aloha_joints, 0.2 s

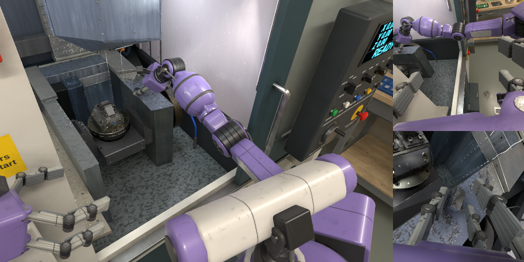R joints 101 34 -4 37 -143 65 -46, 953 -206 31, 71 21 -67, 58 -71 40, 42. L joints 56 70 40 116 -45 91 -8, 383 211 272, 15 -92 -36, -98 -17 4, 128. Torso joints 426. Camera 44 257 692, 56 -50 -66, -62 -78 7
[0.975, 1.224, 0.697, 2.030, -0.779, 1.593, -0.140, 1.00, 1.764, 0.589, -0.077, 0.639, -2.494, 1.139, -0.808, 0.33, 0.426]

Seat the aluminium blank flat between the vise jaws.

[0.977, 1.225, 0.694, 2.028, -0.780, 1.592, -0.140, 1.00, 1.763, 0.588, -0.079, 0.633, -2.496, 1.134, -0.811, 0.10, 0.426]
